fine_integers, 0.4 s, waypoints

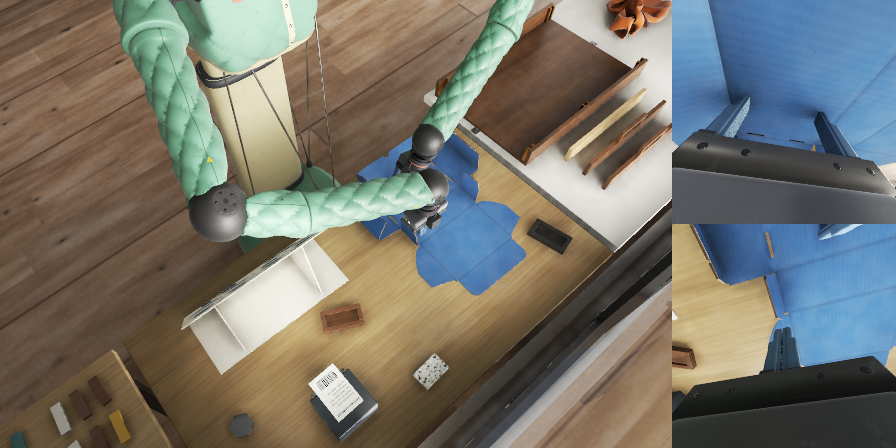R 697 87 102, -2 -1 -100, -3 100 -1, 0. L 537 171 17, 1 -31 -95, 100 3 0, 91. Base. Camera 1163 -440 1333, -43 25 -87, 57 82 -5
69732,8722,10187,443,-31260,91,0,53737,17068,1708,20179,20798,-3203,9121,0,0,0

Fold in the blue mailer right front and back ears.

69735,8183,3558,427,-31415,5,500,53567,16975,596,20234,20736,-3228,9138,9,10,1
